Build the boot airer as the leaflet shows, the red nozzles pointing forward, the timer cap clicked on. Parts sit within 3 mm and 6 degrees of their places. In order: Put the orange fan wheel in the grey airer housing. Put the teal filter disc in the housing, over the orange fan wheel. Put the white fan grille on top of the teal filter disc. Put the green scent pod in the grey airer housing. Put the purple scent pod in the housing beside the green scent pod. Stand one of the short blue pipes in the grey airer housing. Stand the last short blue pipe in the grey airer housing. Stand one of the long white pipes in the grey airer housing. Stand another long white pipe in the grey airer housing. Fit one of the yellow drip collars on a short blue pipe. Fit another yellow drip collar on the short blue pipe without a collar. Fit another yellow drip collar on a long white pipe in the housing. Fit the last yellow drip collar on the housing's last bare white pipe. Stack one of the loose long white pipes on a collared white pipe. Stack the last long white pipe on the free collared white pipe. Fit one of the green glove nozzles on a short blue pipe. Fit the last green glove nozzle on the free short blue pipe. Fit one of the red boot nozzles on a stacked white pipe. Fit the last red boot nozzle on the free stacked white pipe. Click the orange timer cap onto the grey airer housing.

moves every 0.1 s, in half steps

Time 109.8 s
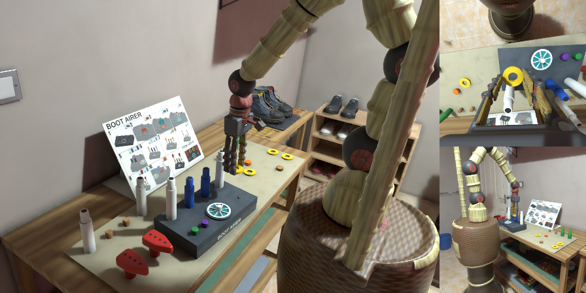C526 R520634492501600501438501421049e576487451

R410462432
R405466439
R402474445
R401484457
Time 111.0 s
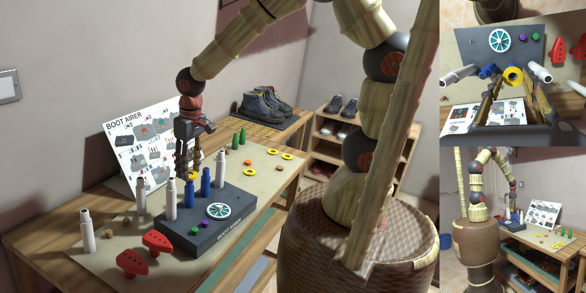C526 R483631474500600499438499421049e557492449

hold
hold
hold
R505498502
hold
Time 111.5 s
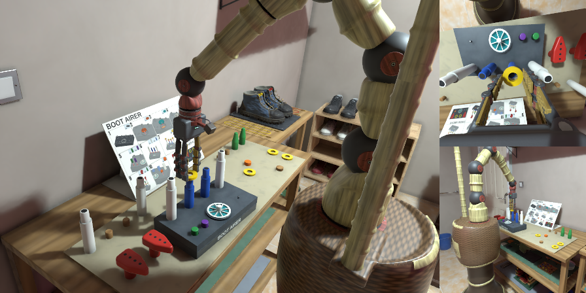C526 R483631474500600499438499421049e556492449

hold
R503496501
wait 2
R503500501
R504506503
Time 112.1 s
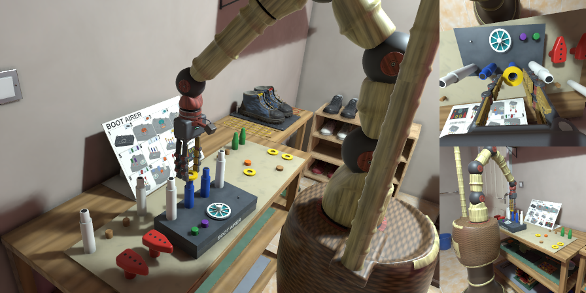C526 R483631474500600499438499421049e556492449

R504508503501500502500
R503508501
R504508498
R504510498
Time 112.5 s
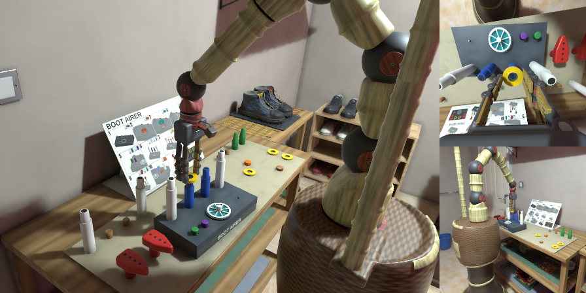C526 R483634474499600500438499421049e555493449

R504510500
R503508501
R503508501
R503508501
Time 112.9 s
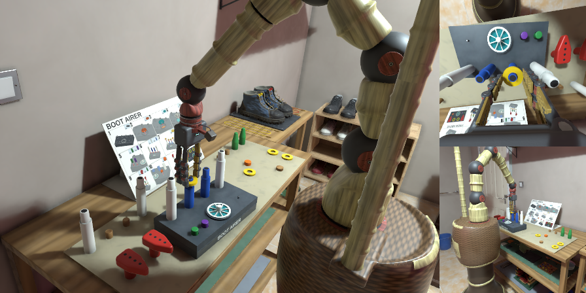C526 R483636474499600500438499421049e554494450

R503508501
R503508501
R503508501
R503508501
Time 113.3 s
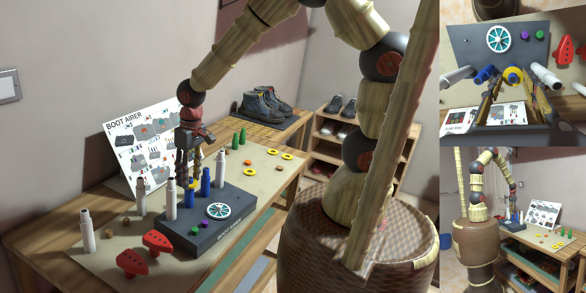C526 R483639474499600500438499421049e553495450

R503508501
R504508500
R504506498
R502502499
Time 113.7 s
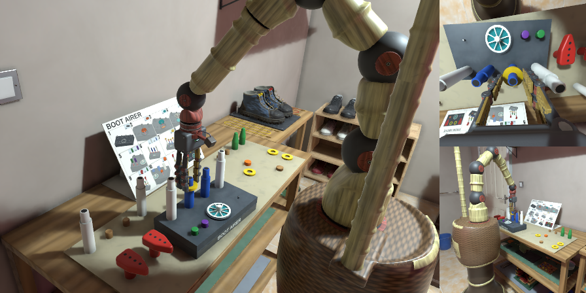C526 R483641474499600500438499421049e551496451

R503500501
hold
hold
R503498501500500500515
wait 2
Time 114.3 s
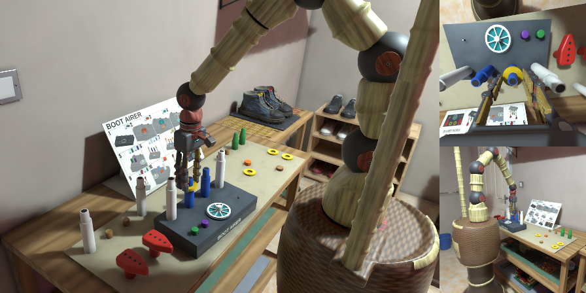C526 R483641474499600499438499421049e551496451

hold
hold
hold
hold
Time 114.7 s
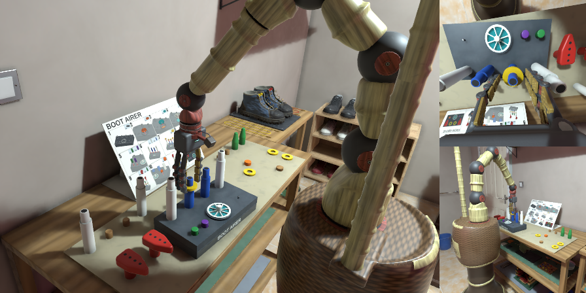C526 R483641474499600499438499421064e551496451

hold
R504492500
R503480501
R503462501
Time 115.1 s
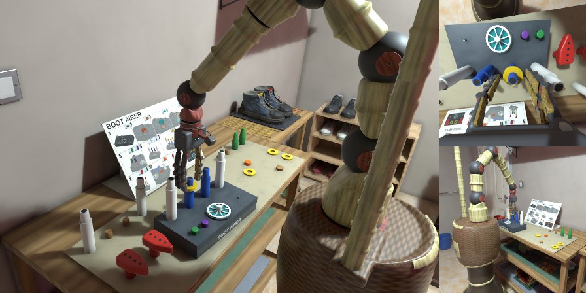C526 R483639474499600499438499421064e552495451

R504442503
R510428511
R523422526
R540428547
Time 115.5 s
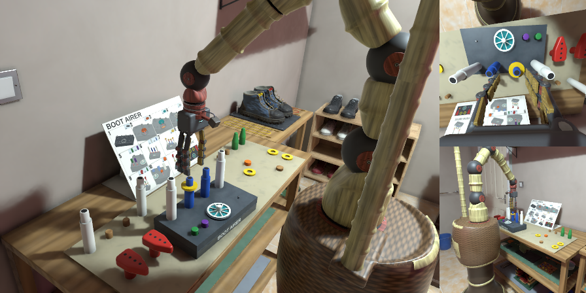C526 R486625478499600499438499421064e561490449

R554438564
R565452577
R568466582
R570480586
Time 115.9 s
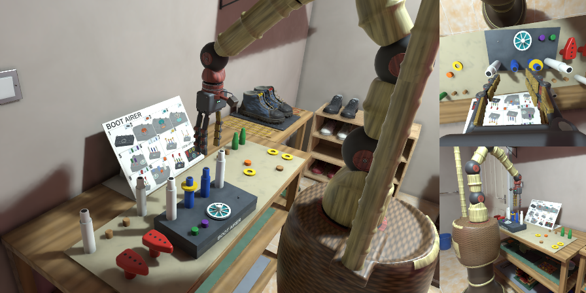C526 R497616492498600499438498421064e571486450

R570492587
R572502586
R572514586
R570524586
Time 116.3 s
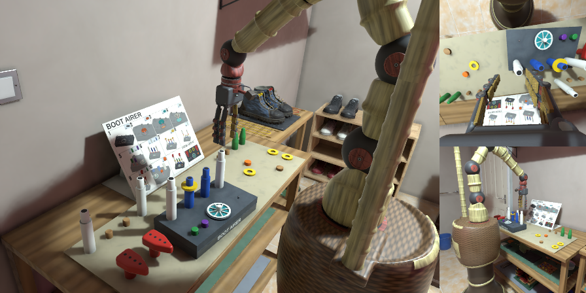C526 R513617512499600499438498421064e575486454

R568532586
R564540584
R562550580
R557556579
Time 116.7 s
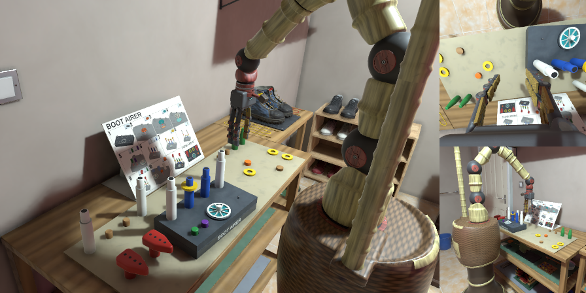C526 R526626529499600499438498421064e575489464

R554564573
R550572569
R545578564
R540584560
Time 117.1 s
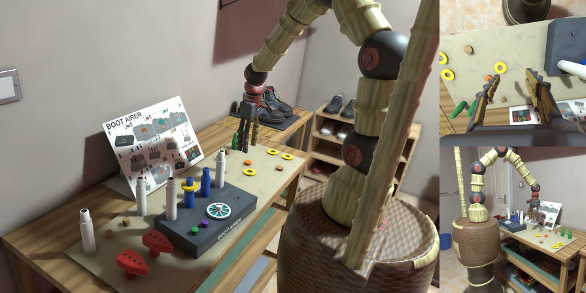C526 R535641544499600499438499421064e572496479

R535590554
R528592544
R519586533
R513574520
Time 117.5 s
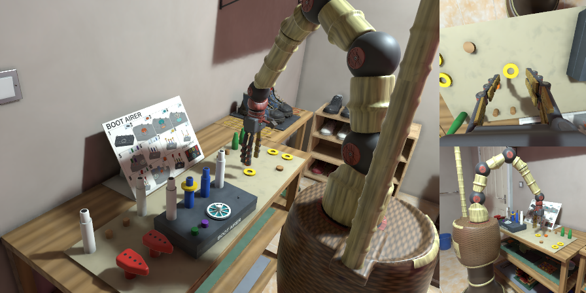C526 R540660553499600499438499421064e570508494

R507558510
R504542503
R502524499502500499500
R499510498
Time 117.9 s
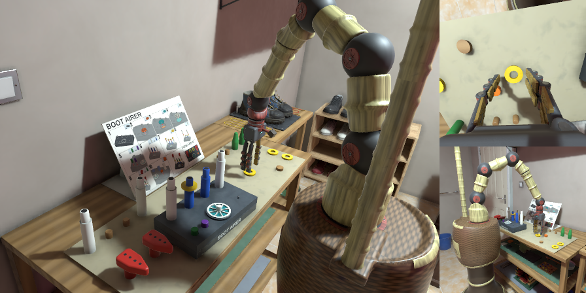C526 R541668554500600499438500421064e568514499

hold
hold
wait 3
R500496496
hold
